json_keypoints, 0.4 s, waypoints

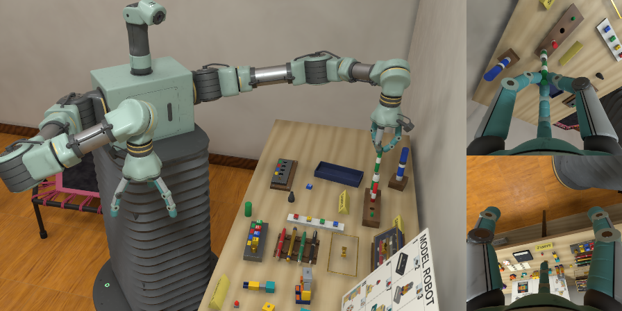R 425 -156 215, 0 0 -100, 0 100 0, 142, tips 0 -82 147, 71 41 147, -71 41 147. L 501 575 198, -1 0 -100, 43 -90 -1, 8, tips 0 13 146, 11 -6 146, -10 -5 146. Base. Camera 1360 -449 944, -73 43 -53, 50 87 1
{"right": {"points": [425.5, -155.9, 334.8, 425.0, -236.9, 214.8, 425.1, -74.8, 214.8], "thumb": [0.0, -81.8, 146.7], "index": [70.7, 40.8, 146.7], "middle": [-70.7, 40.8, 146.7]}, "left": {"points": [501.7, 574.7, 317.6, 507.0, 562.3, 197.5, 494.9, 588.1, 197.7], "thumb": [0.0, 12.9, 145.9], "index": [11.2, -6.5, 146.3], "middle": [-9.6, -5.1, 146.4]}, "base": [0.0, 0.0, 0.000]}

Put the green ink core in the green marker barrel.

{"right": {"points": [425.1, -156.0, 335.0, 424.7, -236.9, 214.9, 424.9, -74.8, 215.1]}, "left": {"points": [503.0, 577.3, 305.7, 507.6, 568.5, 185.7, 499.0, 586.6, 185.7], "thumb": [0.0, 7.5, 143.6], "index": [2.9, -1.9, 142.3], "middle": [-2.4, -1.1, 142.3]}, "base": [-0.1, -0.1, 0.000]}
